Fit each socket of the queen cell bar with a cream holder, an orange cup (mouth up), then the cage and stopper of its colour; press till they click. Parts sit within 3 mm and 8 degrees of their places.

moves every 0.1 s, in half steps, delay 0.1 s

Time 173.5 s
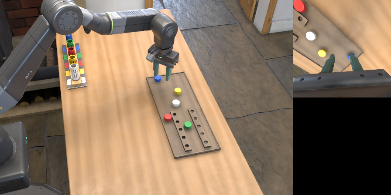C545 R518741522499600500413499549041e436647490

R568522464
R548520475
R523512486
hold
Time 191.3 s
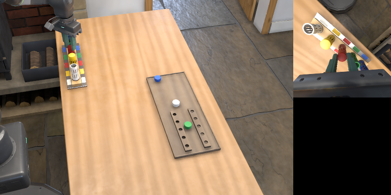C545 R420732559500600500413500549025e381620494

R501518498
R501522498
R501522498
hold
hold
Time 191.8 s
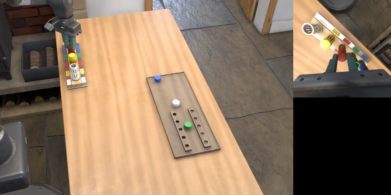C545 R420732559500600500413500549025e381620494

R501512498500500500516
R501504498
hold
R501502498
hold
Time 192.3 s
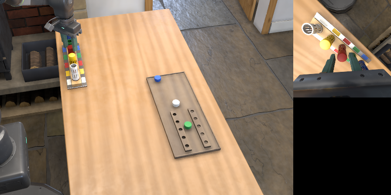C545 R420733559500600500413500549041e381620494

R499496496500500500500
R499498496
hold
hold
R503476497
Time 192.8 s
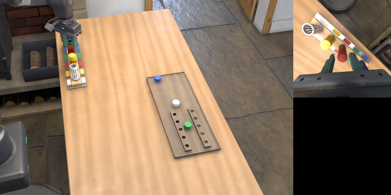C545 R420733558500600500413500549041e381620494

R511456493
R539454476
R566464462
R586478451
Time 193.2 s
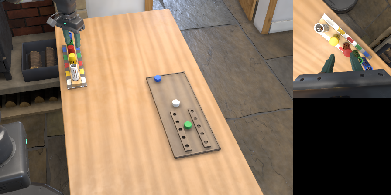C545 R426725555500600500413500549041e382618490

R596494448
R599506445
R599510445
R596512446
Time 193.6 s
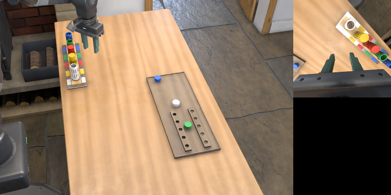C545 R447724544499600500413499549041e390618486

R596516446
R597520444
R596520446
R594520445
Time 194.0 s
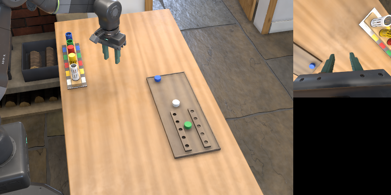C545 R468728532499600500413499549041e402622485

R594522445
R594522445
R594522447
R594522447
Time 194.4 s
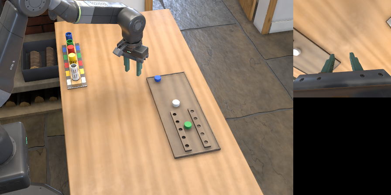C545 R489733520499600500413499549041e415628484

R594524447
R594524445
R594524447
R589526450
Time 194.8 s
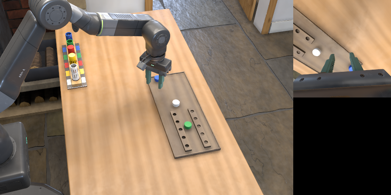C545 R510739508499600500413499549041e430637482

R581526454
R566524462
R546522472
R523512486
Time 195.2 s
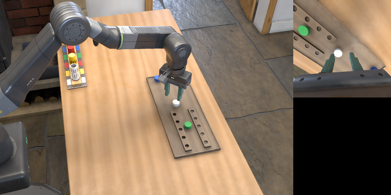C545 R527745499499600500413499549041e443649479

hold
hold
hold
hold
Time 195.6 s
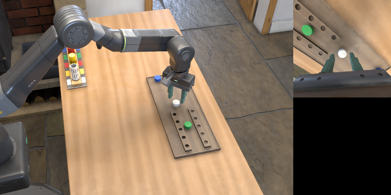C545 R529746498500600500413500549041e445651479

hold
hold
R497498501
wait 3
R498514499
R496528499
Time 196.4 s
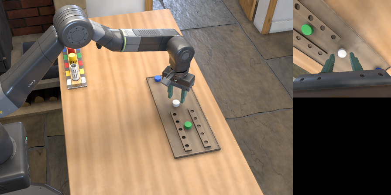C545 R529746498500600500413500549041e445651479

R498526499
R498516499
hold
hold
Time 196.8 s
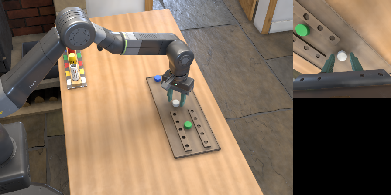C545 R529751498500600500413500549041e446653480

R498498499500500500460
hold
hold
hold
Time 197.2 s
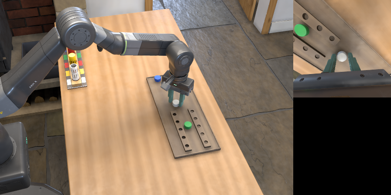C545 R529751498500600500413500549026e446653480

hold
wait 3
R494480500
R484462503
R459456512
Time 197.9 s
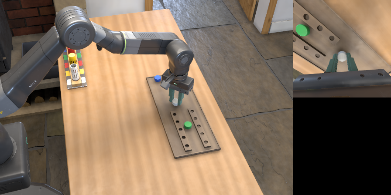C545 R528749498500600500413500549024e446652479

R431460520
R411464525
R401470528
R401474530
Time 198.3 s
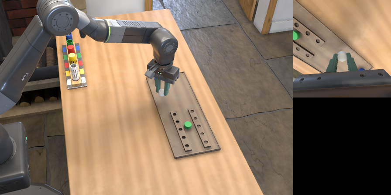C545 R512741503500600500413500549024e435641480

R401476530
R398476531
R396478531
R399480529
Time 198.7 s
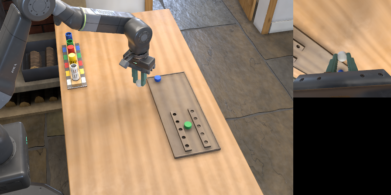C545 R490736511500600500413500549024e420629480

R399480529
R398480531
R396480531
R399482529
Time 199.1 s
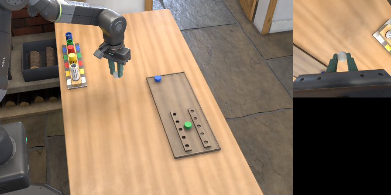C545 R468732518500600500413500549024e405620480

R399482529
R397484529
R399484529
R403486529
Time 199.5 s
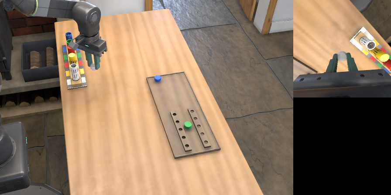C545 R446728525500600500413500549024e391615477

R413490525
R431498519
R452502514
R475504507
